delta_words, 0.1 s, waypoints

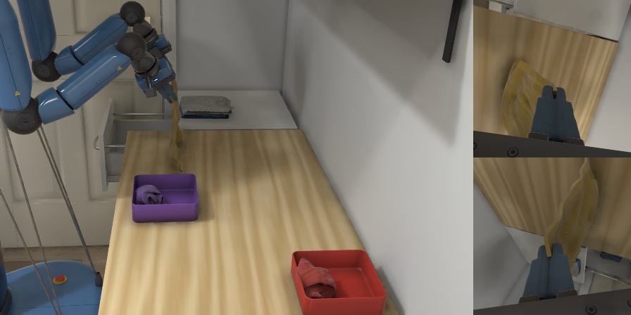R -168 574 1605, 39 77 51, -86 50 -10, 4. L -190 574 1812, 49 86 12, 86 -50 9, 3. Base. Camera 1590, 1 43 90, 100 -3 0

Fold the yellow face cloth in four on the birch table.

R right 21 down 26 tipnear 1 cw 1 tipright 1 close 4 L right 22 down 26 away 7 tipaway 1 tipright 3 close 2 B500499500
